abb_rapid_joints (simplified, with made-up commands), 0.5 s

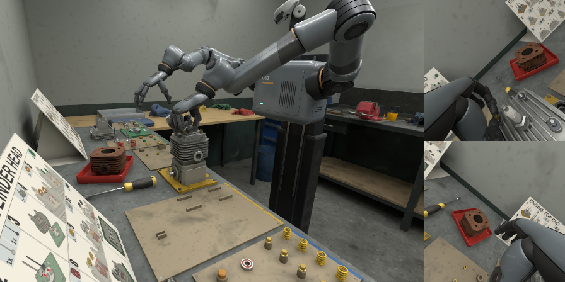R joints 91 109 -89 133 74 -57 57, 526 -330 232, -2 0 -100, 99 -10 -2, 96, tips 17 -21 118, 30 113 120, 6 114 121, -19 114 117. L joints 117 50 -114 114 68 -44 86, 582 -17 180, -1 0 -100, -96 29 1, 0, tips 17 -34 107, 25 -55 109, 6 -45 64, -14 -43 56. Torso joints 668. Base. Camera 977 583 379, -62 -73 -29, -77 64 4
T_ROB_R: MoveAbsJ [90.8,109.1,-89.4,133.1,74.2,-57.1,57.3], v10, fine, tool0;
T_ROB_R: g_MoveTo 96.0;
T_ROB_R: Set_thumb [17.1,-20.6,117.8];
T_ROB_R: Set_index [29.8,113.0,119.7];
T_ROB_R: Set_middle [5.6,114.5,120.6];
T_ROB_R: Set_ring [-18.7,114.2,116.8];
T_ROB_L: MoveAbsJ [116.6,49.7,-113.7,114.4,67.5,-43.9,85.5], v10, fine, tool0;
T_ROB_L: g_MoveTo 0.0;
T_ROB_L: Set_thumb [17.2,-33.6,107.1];
T_ROB_L: Set_index [24.6,-54.8,109.0];
T_ROB_L: Set_middle [5.6,-44.9,63.5];
T_ROB_L: Set_ring [-13.5,-42.6,56.4];
Set_torso [668.4];
Set_base [0.0,0.0,0.0];

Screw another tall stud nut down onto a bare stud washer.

T_ROB_R: MoveAbsJ [90.8,109.1,-89.4,133.0,74.2,-57.1,57.3], v10, fine, tool0;
T_ROB_R: Set_thumb [17.0,-20.4,117.9];
T_ROB_R: Set_index [30.0,112.9,119.7];
T_ROB_R: Set_middle [5.6,114.7,120.8];
T_ROB_R: Set_ring [-18.4,114.4,116.7];
T_ROB_L: MoveAbsJ [116.0,50.2,-113.7,114.4,66.9,-42.4,83.5], v10, fine, tool0;
T_ROB_L: Set_thumb [18.3,-38.2,105.3];
T_ROB_L: Set_index [24.7,-50.5,106.7];
T_ROB_L: Set_ring [-13.4,-42.6,56.3];
